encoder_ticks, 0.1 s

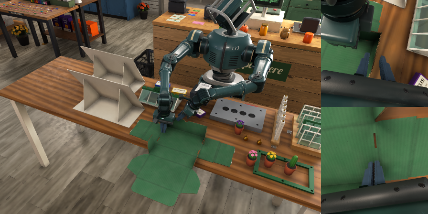R joints 90 12 -109 35 -75 79 15, 641 -183 27, 1 -1 -100, 12 -99 1, 4. L joints 86 2 -90 54 -71 60 -41, 569 -119 89, 4 -56 -83, -100 -7 0, 25. Torso joints 359. Base. Camera 1542 201 960, -72 -32 -62, -41 91 0
3069,2179,809,2444,1193,2946,2222,4,3031,2074,1021,2662,1241,2731,1584,25,359,0,0,2048

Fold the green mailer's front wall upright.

3065,2177,811,2440,1196,2945,2226,5,3028,2075,1016,2663,1238,2736,1580,32,359,0,0,2048
